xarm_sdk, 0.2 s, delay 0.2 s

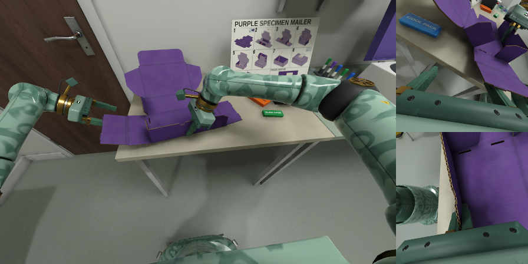R 516 -13 28, -10 45 -89, 98 21 -1, 3. L 626 289 39, 14 -79 -60, -95 -28 16, 110. Base. Head -7 52. Camera 207 -9 421, 61 -7 -79, -12 -99 0
right.set_servo_cartesian([516.2, -12.6, 28.2, -179.6, -27.7, 102.1])
right.set_gripper_position(21)
left.set_servo_cartesian([626.0, 289.4, 39.3, 165.0, -51.8, -61.5])
left.set_gripper_position(847)
base.move(0.0, 0.0, 0.0)
head.move(-6.8, 52.0)

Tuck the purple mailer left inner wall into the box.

right.set_servo_cartesian([515.5, -9.8, 13.5, -179.8, -19.6, 102.6])
right.set_gripper_position(0)
left.set_servo_cartesian([647.7, 226.7, 46.3, 145.0, -55.3, -48.4])
base.move(0.1, 0.0, 0.0)
